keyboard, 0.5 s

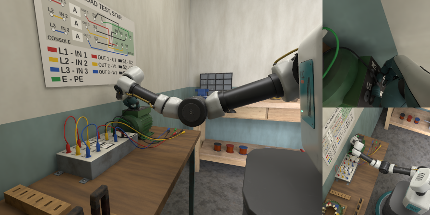R -142 151 842, 33 82 46, -80 -1 60, 0, tips 17 35 105, 19 58 106, 7 44 71, -10 40 63, -21 40 56. Base. Camera 306, 0 17 99, 100 2 0

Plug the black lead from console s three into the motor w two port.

> a1 r19 k1 j1 x1 thumb 1 7 -4 index 1 -6 -3 middle 0 0 -5 ring 0 0 -4 little 0 1 -3
